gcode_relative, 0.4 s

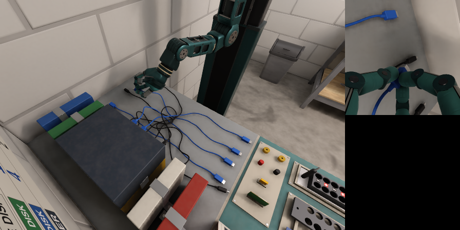R 418 -194 71, 22 -72 -66, -73 -56 38, 7, tips 0 -15 152, 3 2 147, -14 8 152. Base. Camera 779 236 542, -53 -36 -77, -59 81 3

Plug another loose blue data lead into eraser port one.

G91 G1 X35.3 Y78.0 Z40.0 A0.3 B-0.1 C23.0 S0.0
M100 (thumb) 0.0 6.0 -3.7
M100 (index) -6.0 -3.4 -5.4
M100 (middle) 6.9 -4.0 -5.7
